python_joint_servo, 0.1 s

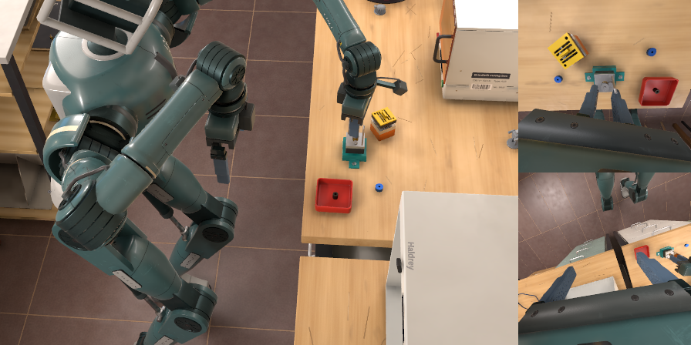R joints 148 49 -105 108 -44 106 -119, 320 -206 373, 0 0 -100, 0 100 0, 110. L joints 106 26 -114 86 -74 75 45, 513 126 92, 0 0 -100, -15 -99 0, 26. Torso joints 374. Base. Camera 586 -1044 1448, -15 59 -79, 98 20 -4
right.servo_j([2.591, 0.847, -1.839, 1.888, -0.776, 1.850, -2.076])
right.gripper.move(0.110)
left.servo_j([1.853, 0.462, -1.987, 1.494, -1.284, 1.316, 0.793])
left.gripper.move(0.026)
torso.move(0.374)
base.move(0.000, 0.000, 0.000)

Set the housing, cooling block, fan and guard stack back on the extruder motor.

right.servo_j([2.591, 0.848, -1.839, 1.889, -0.777, 1.849, -2.076])
left.servo_j([1.860, 0.462, -1.982, 1.491, -1.279, 1.325, 0.790])
